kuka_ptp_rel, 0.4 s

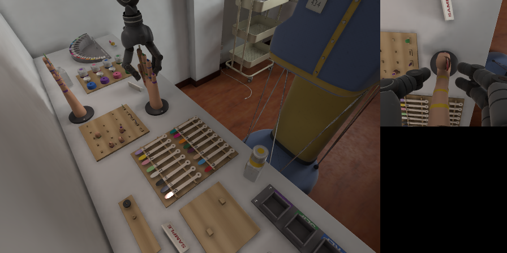R joints 125 53 -128 119 -69 13 -33, 666 -336 938, 3 6 -100, -100 -9 -4, 46, tips 0 -35 176, 15 34 178, -15 33 178. Torso joints 615. Base. Camera 853 332 1365, -32 -58 -75, -85 53 -5

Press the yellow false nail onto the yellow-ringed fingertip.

PTP_REL {A1 -0.07, A2 -0.45, A3 0.31, A4 -0.28, A5 -0.06, A6 0.30, A7 0.23}
GRIP(46.4)
